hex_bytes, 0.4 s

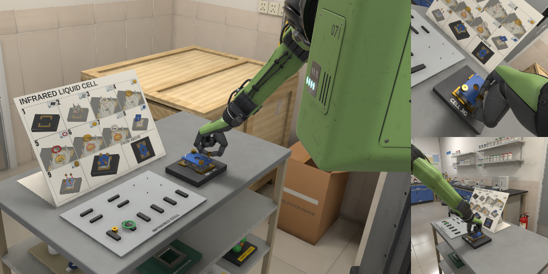R 55 600 1144, 2 100 -3, -91 3 41, 3, tips 18 34 106, 19 58 108, 6 45 63, -10 42 56. Base. Camera 658, 3 42 91, 100 -7 0

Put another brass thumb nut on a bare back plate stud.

80380085F7AE7D2800FFF800800800800800800800800800800800800800800800
